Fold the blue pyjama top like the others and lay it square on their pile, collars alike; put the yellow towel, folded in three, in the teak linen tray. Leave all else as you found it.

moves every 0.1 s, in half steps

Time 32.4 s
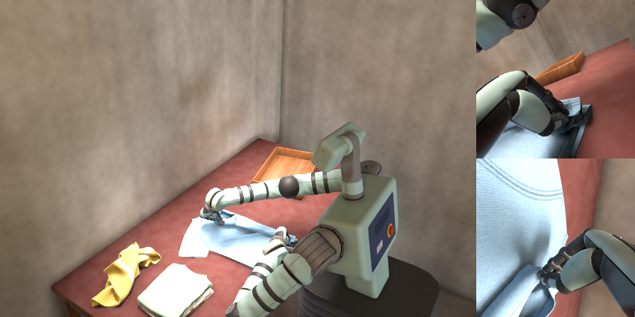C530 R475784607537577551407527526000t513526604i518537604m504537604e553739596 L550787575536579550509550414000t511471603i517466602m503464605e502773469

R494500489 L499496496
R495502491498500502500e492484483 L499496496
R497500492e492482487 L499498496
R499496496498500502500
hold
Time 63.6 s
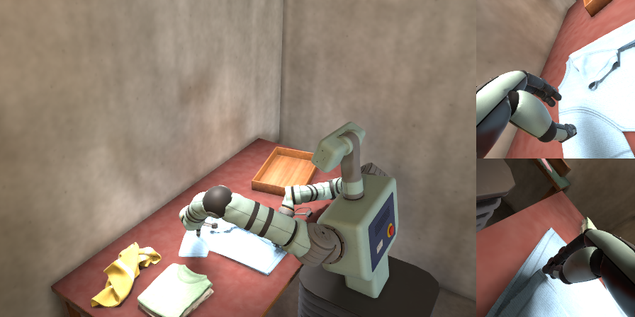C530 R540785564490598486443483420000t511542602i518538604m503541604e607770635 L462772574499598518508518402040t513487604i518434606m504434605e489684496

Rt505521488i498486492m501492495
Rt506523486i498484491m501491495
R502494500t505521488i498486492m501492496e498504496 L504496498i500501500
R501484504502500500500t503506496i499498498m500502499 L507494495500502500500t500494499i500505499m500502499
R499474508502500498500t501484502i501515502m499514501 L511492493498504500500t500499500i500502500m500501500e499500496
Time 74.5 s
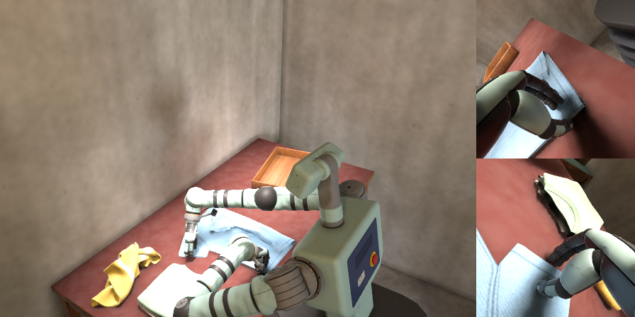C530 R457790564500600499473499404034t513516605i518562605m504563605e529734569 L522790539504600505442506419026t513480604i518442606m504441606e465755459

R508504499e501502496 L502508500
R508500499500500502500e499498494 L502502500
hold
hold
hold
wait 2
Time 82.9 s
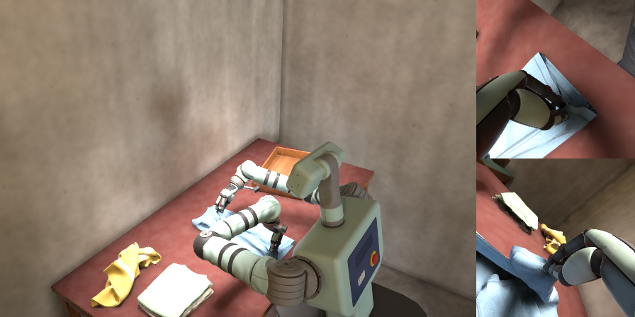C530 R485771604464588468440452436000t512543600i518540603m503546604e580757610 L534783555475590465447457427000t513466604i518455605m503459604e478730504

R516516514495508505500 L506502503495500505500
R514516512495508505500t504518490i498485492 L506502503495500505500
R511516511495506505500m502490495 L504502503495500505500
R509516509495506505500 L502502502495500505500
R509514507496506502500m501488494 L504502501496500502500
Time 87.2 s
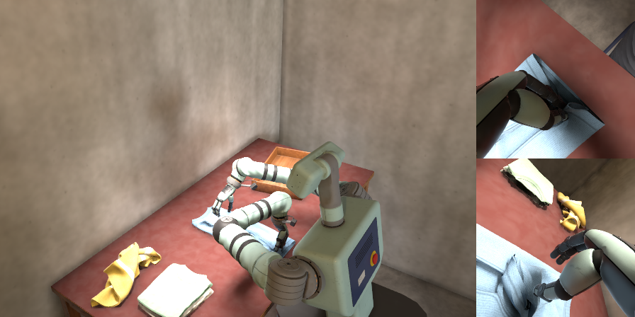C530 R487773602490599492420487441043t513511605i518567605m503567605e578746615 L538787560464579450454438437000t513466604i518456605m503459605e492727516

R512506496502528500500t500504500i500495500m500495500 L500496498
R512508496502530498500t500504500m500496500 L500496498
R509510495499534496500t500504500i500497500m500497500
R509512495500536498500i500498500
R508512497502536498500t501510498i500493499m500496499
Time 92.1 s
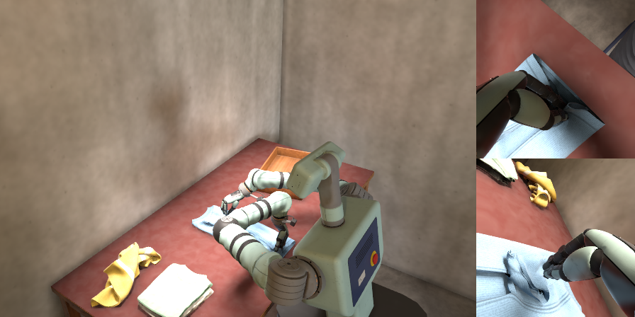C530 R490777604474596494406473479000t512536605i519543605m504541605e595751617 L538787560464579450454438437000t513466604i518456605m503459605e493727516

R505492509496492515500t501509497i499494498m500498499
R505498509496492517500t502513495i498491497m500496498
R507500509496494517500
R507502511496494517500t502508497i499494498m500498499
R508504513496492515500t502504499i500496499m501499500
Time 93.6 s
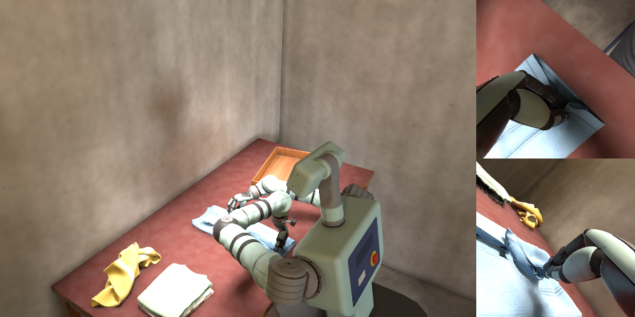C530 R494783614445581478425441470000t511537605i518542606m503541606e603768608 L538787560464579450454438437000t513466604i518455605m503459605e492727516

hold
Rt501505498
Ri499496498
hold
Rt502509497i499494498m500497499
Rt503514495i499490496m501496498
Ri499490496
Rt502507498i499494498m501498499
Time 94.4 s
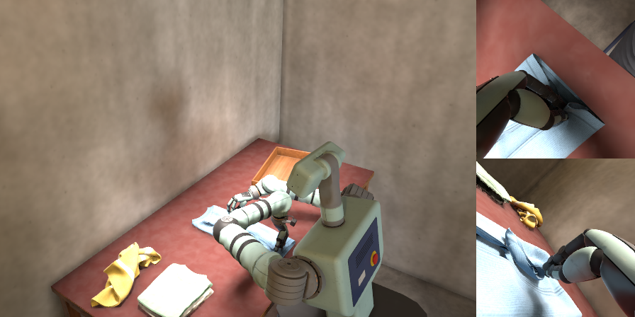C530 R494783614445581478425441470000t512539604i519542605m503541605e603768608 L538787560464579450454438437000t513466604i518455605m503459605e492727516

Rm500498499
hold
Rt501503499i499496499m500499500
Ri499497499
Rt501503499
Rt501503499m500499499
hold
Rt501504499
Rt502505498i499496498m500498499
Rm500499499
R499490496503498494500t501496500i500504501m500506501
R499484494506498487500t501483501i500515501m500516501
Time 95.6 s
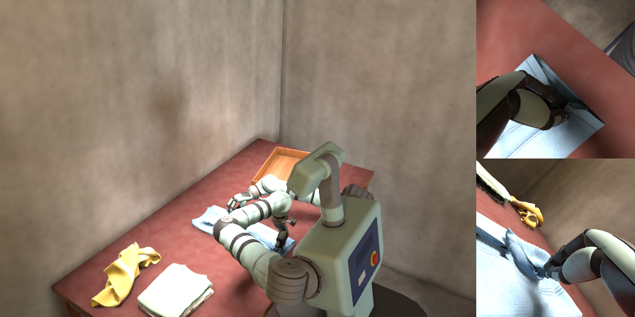C530 R494783614446581478425442469000t512537604i518543605m504542605e602766608 L538787560464579450454438437000t513466604i518455605m503459605e492727516

R499480492508496483500t501475501i501522501m500524501
R499476490508496481500t501477500i500521499m500519500
R497476490509496479500i500515499m500513499
R496478488509496477500m500506499
R496480488511494474500
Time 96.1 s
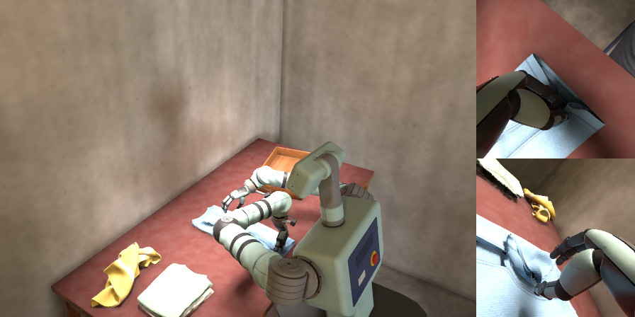C530 R494778612464592484416461462043t513511605i518567606m503567605e599755615 L538787560464579450454438437000t513466604i518456605m503459605e492727516

R496484488513494474500
R496488484513494474500
R494490483513492474500
R491490479515492474500
R489492475517492474500
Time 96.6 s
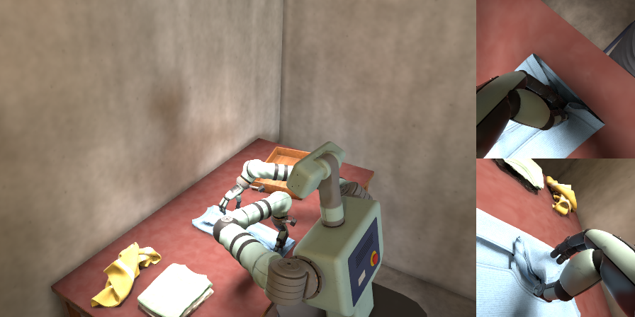C530 R493776609489599495413488453045t513510605i518568606m503568605e589744618 L538787560464579450454438437000t513466604i518456605m503459605e493727516

R487494475516492472500
R487494475516492472500
R486494474516492472500
R489494475516492472500
R489494479516492472500
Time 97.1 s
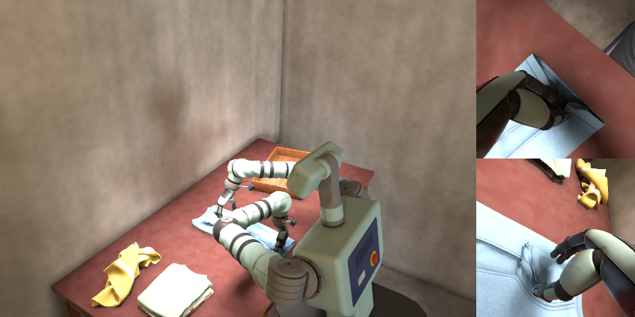C530 R491776603513599509417516447045t513510605i518568606m503568605e574736616 L538787560464579450454438437000t513466604i518456605m503459605e493727516

R492496483515492474500
R494498489512494480500
R497500494508496487500
R501506496
R502512498502498500500
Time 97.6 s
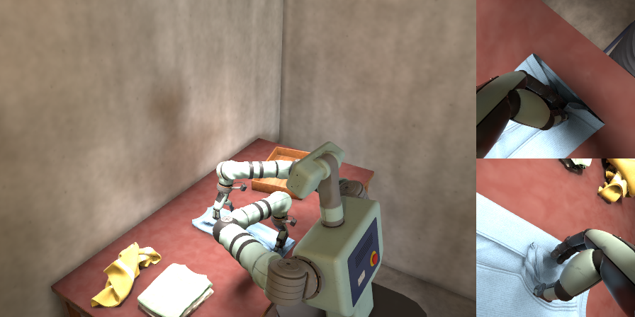C530 R490776601531593521425537446045t513510605i518568606m503568605e565732613 L538787560464579450454438437000t513466604i518456605m503459605e493727516

R502516498
R502520498
R502520500
R502520500
R504518499
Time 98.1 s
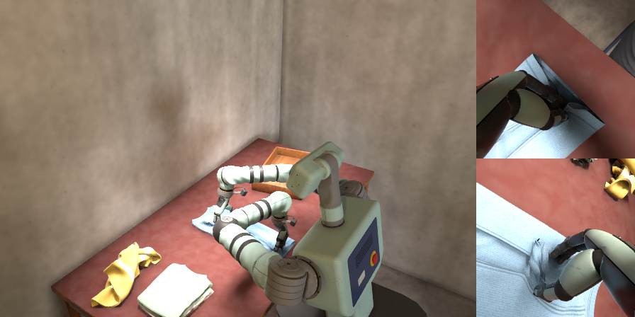C530 R490783602530593522425537445045t513510605i518568606m503568605e565735612 L538787560464579450454438437000t513466604i518456605m503459605e493727516

R504512499
R502506500
hold
hold
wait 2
R504496501
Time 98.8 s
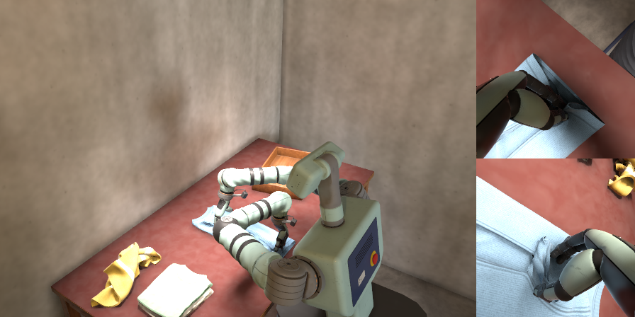C530 R490785602530593522425537445045t513510605i518568606m503568605e566737612 L538787560464579450454438437000t513466604i518456605m503459605e493727516

R507496505
R507496507
R509496509
R510496513
R510496513
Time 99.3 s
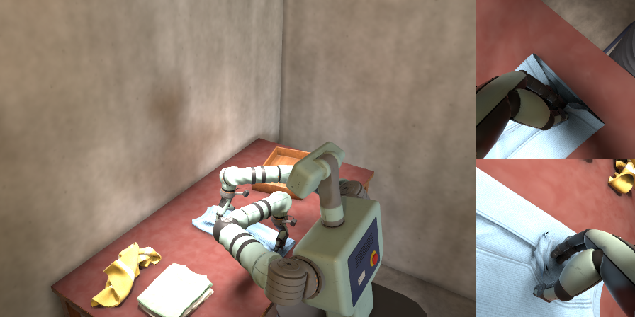C530 R492785605530593522425537445045t513510605i518568606m503568605e568736613 L538787560464579450454438437000t513466604i518456605m503459605e493727516

R512496515
R512496515
R512496515
R512496515
R512496515
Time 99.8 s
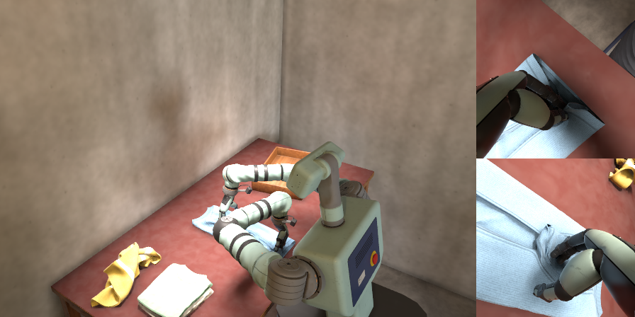C530 R495785610530593522425537445045t513510605i518568606m503568605e571736615 L538787560464579450454438437000t513466604i518456605m503459605e493727516

R512496513
R511496511
R509496511
R507496509
R507496507
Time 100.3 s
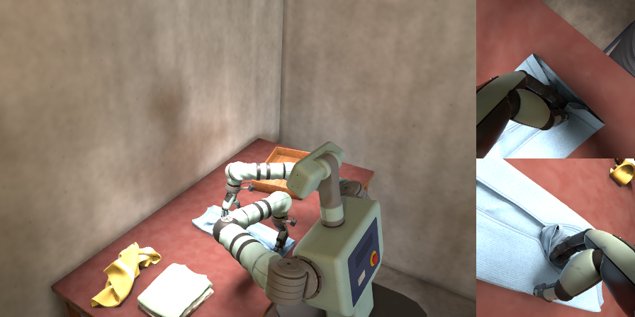C530 R497785614530593522425537445045t513510605i518568606m503568605e573736616 L538787560464579450454438437000t513466604i518456605m503459605e493727516

hold
hold
hold
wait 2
R504496501
R509496507
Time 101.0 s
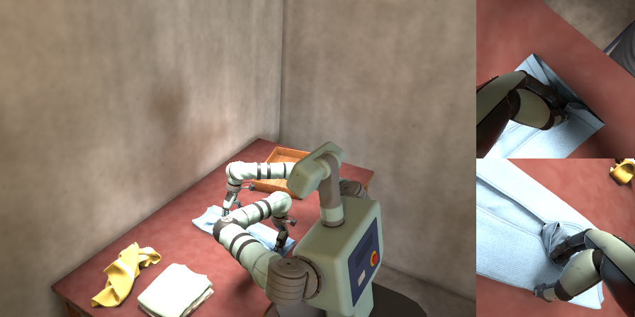C530 R498785615530593522425537445045t513510605i518568606m503568605e574736616 L538787560464579450454438437000t513466604i518456605m503459605e493727516

R511496511
R511498511
R512498513
R512496513
R512496513
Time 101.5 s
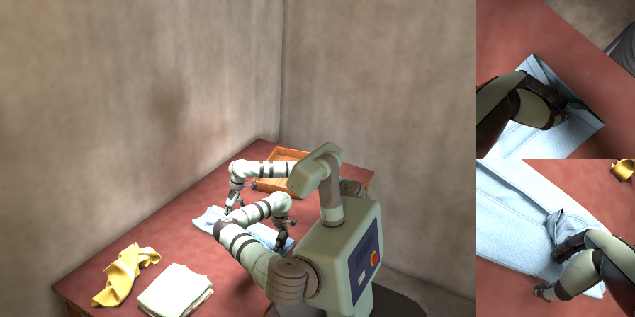C530 R501785619530593522425537445045t513510605i518568606m503568605e576736617 L538787560464579450454438437000t513466604i518456605m503459605e493727516

R512496513
R511494511
R511492511
R509484509
R509478507
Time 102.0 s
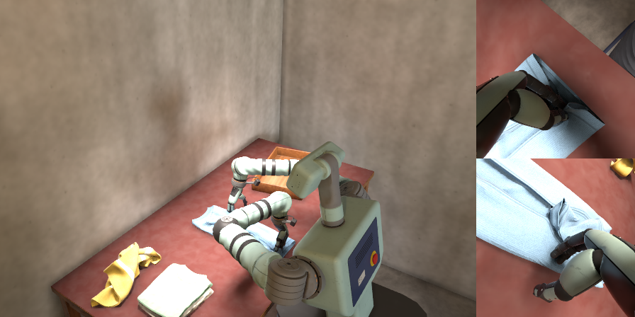C530 R504784623530593522425537445045t513510605i518568606m503568605e579735618 L538787560464579450454438437000t513466604i518456605m503459605e493727516

R507474505
R504476503
R504484501
R502492498
hold
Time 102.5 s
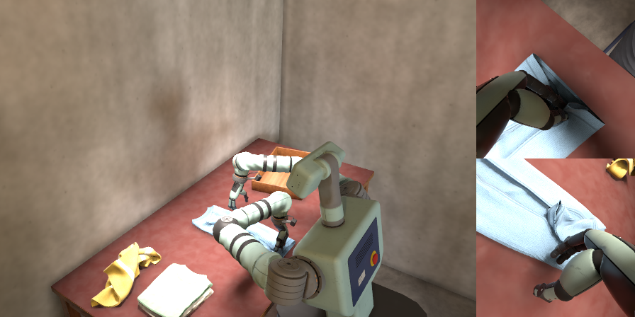C530 R505779624530593522425537445045t513510605i518568606m503568605e580733619 L538787560464579450454438437000t513466604i518456605m503459605e493727516

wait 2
Lt502481490i498513493m501503497
Lt500498498i499499499m501492500
Lt500510501i500489500m501486501
Lt500513501i503488500m500485501
Lt500514501i502488500
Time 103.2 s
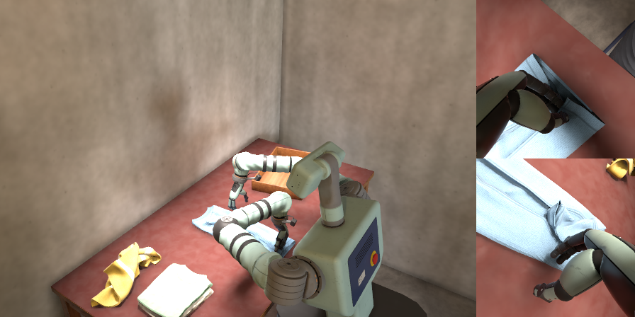C530 R505780624530593522425537445045t513510605i518568606m503568605e580733619 L538787560464579450454438437011t513472604i517448605m504448605e493727516

Lt500507500i501495500m500495500
Lt500502500i500499500m500499500
hold
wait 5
R502494498500502502500 L504494501502500500500t500506500i500494500m500494500
R504490499499504504500 L507492505t500509500i500492500m500491500
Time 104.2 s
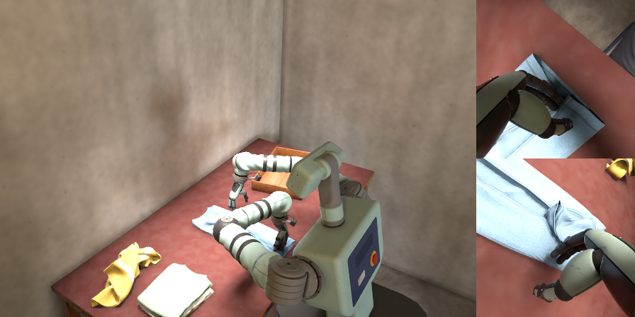C530 R505779624530593522424537446045t513510605i518568606m503568605e580733619 L538787561464579450454439436024t512479604i518442605m503442605e493727516

R506488499497506506500 L507490507504500498500i500492500
R506486499497506506500 L507488507
R506486501497508508500 L507486505504500498500
R506486501495508509500 L506484503506500497500
R508484501495508511500 L504482501506500497500
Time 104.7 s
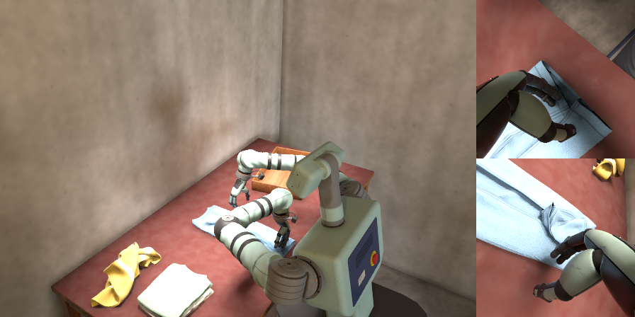C530 R506777625524596516419529450045t513510605i518568606m503568605e585732620 L540784563466581453452442434040t512487604i518434605m503434605e493726517

R508484501495508511500 L502480502506498497500
R508484501493510511500 L500476498511494493500
R508482501493510511500 L493474495517492490500
R508482501495510511500 L485472492521488489500
R508484501495510511500 L479472491523486487500e451514462
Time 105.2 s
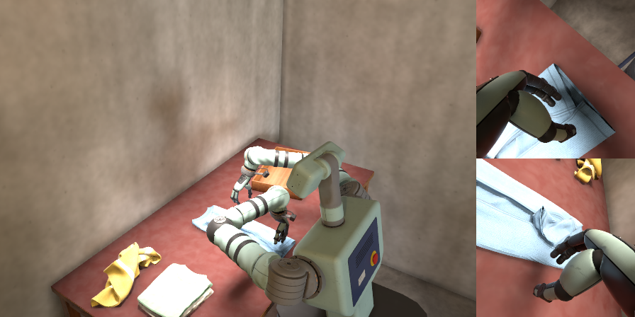C530 R508773626515598509412518456045t513510605i518568606m503568605e592732621 L539779564474589462453454424040t512487604i518434605m503434605e486725512

R508484501493508511500 L472470489523486487500
R508484501493508511500 L466470490523488487500
R506484501495508511500 L464470488523488487500
R506486501495508509500 L462472487521488489500
R506486501495508509500 L464474487517490490500
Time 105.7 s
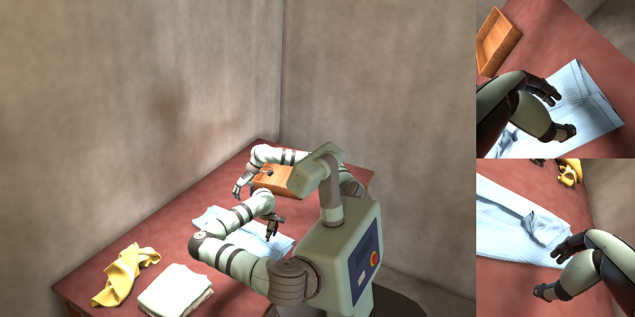C530 R509770627506600503407506463045t513510605i518568606m503568605e599732622 L530771562489598481459478411040t512487604i518434605m503434605e473728498

R506488501497508508500 L464474487515490490500
R506490499497506506500 L468476488513492492500
R506492497497504504500 L472480487511494494500
R504492498499502504500 L485488492508496497500
hold
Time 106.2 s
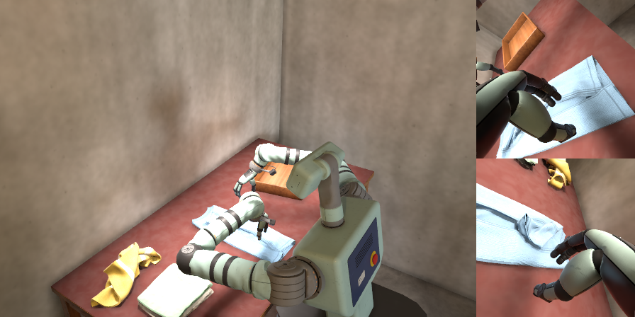C530 R510768627500600500405500468045t513510605i518568606m503568605e603732622 L523767559497600492464491407040t512487604i518434605m503434605e466730488

hold
hold
R492498487502500498500
R485496474503498496500
R482496468503498494500
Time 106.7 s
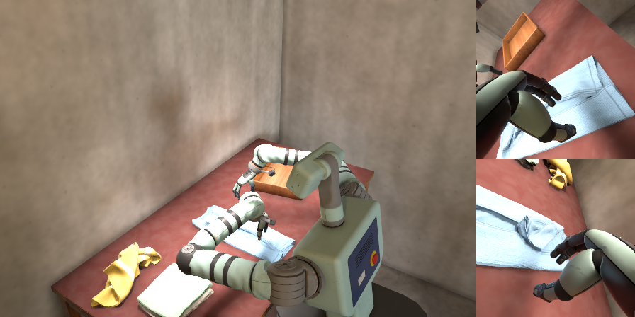C530 R509768626501600501405501467045t513510605i518568606m503568605e601732622 L523767560496600492465491407040t512487604i518434605m503434605e466730488

R480496466503498494500
R480496466501498494500
R480498466503498494500
R479498464503498494500
R479498462503498492500
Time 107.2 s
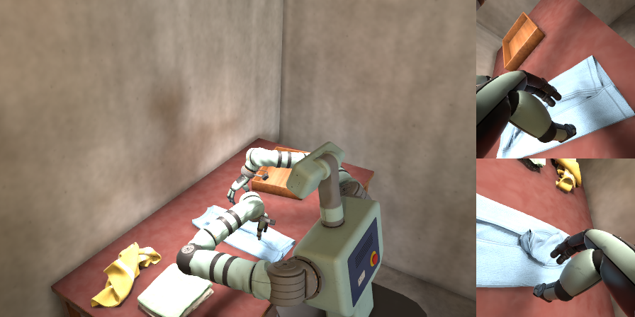C530 R503768616508600504407509465045t513510605i518568606m503568605e593732622 L523767560496600492465491407040t512487604i518434605m503434605e466730488

R477500463503496492500
R477498463503496492500
R477498463505496491500
R477500463505496491500
R479502464505498489500
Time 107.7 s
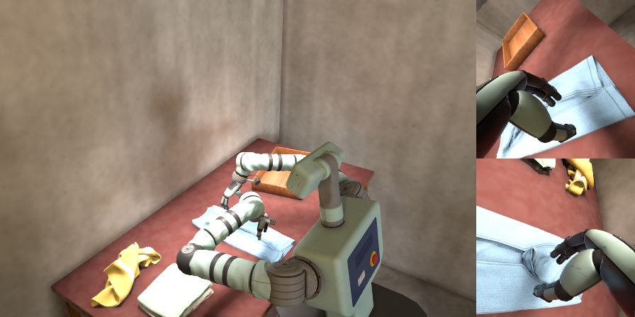C530 R498769607516599507409517463045t513510605i518568606m503568605e582731620 L523767559496600492465491407040t512487604i518434605m503434605e466730488

R482502468505498489500
R482502470505496489500
R484504472505496489500
R487504475505496489500
R489504479505496489500
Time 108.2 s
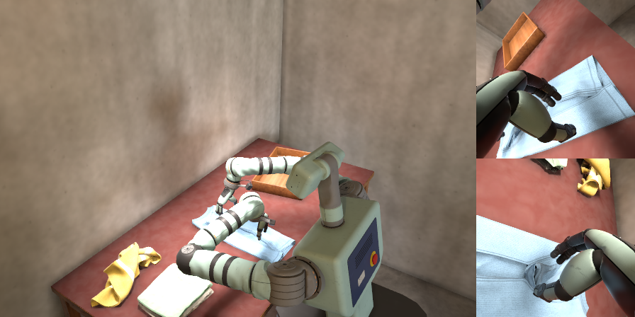C530 R493771600526596512412529461045t513510605i518568606m503568605e572729617 L523767559496600492465491407040t512487604i518434605m503434605e466730488

R490506483505496489500
R492508487505496489500
R497516492503498494500
R499526496
R502536498
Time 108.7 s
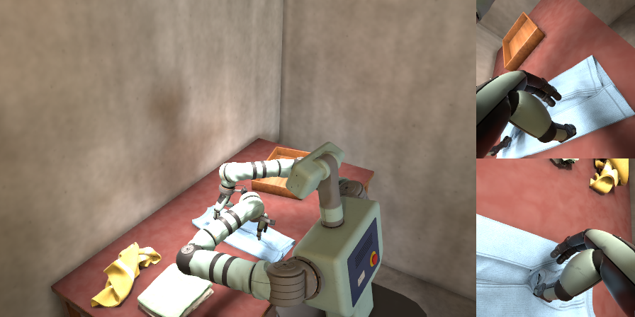C530 R491776597534593516416537460045t513510605i518568606m503568605e567730614 L523767559496600492465491407040t512487604i518434605m503434605e466730488

R502542498500500500500
R502534498
R502522498
R506510501
R511502505
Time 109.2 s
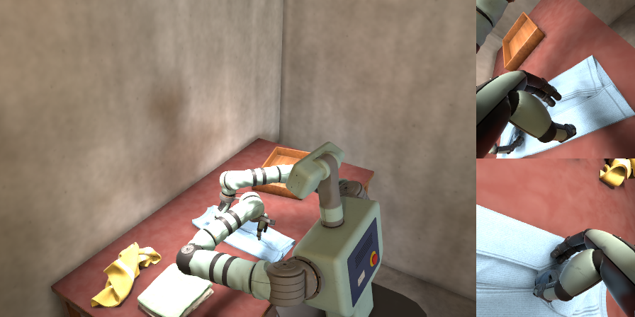C530 R491784597534593516417537460045t513510605i518568606m503568605e567735614 L523767559497600492465491407040t512487604i518434605m503434605e466730488

R515500508
R519498510
R522498513
R524498515
R526498515
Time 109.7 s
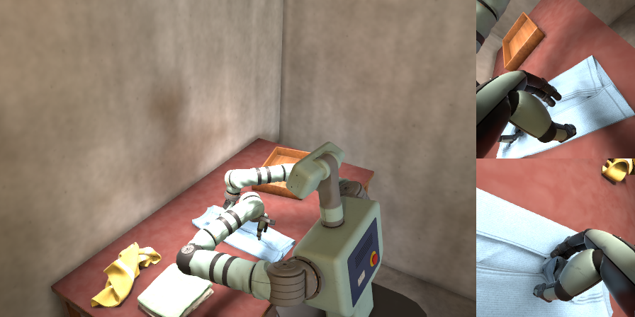C530 R497785601533593516416537460045t513510605i518568606m503568605e573735616 L523767559497600492465491407040t512487604i518434605m503434605e466730488

R528498516
R528498516
R526498517
R524498515
R522496513
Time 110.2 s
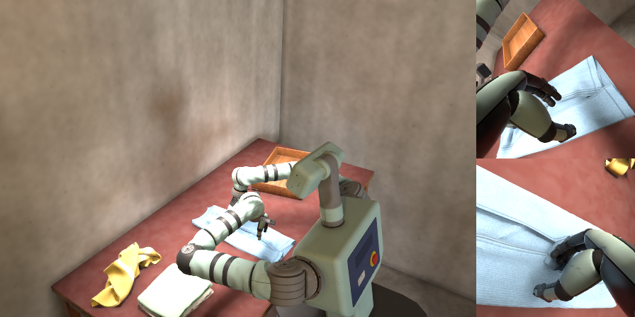C530 R504785606533593516416537460045t513510605i518568606m503568605e580735619 L523767559496600492465491407040t512487604i518434605m503434605e466730488

R520496512
R517496510
R515496510
R511494509
R509486507
